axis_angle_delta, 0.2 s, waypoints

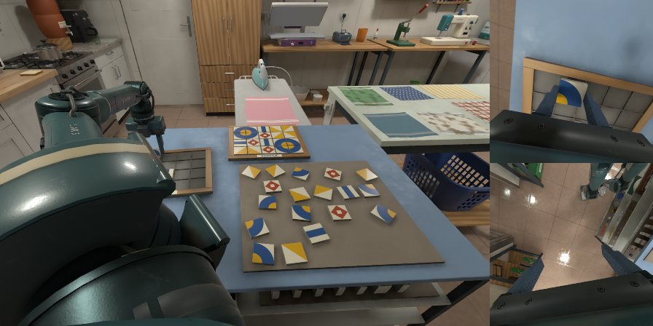R 300 -375 1241, 0 0 -100, 0 100 0, 110. L 188 789 957, -1 0 -100, 89 -46 -1, 48. Base. Head 55 38. Camera 79 71 1407, 45 65 -61, 82 -57 0

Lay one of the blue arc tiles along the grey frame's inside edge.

right position: 0.0 0.0 0.0
left position: -0.1 0.0 -0.9; rotation: 0.05 -0.15 -0.99 0.4; gripper: 3.9
base: 0.0 0.0 0.0
head: -1.0 0.2
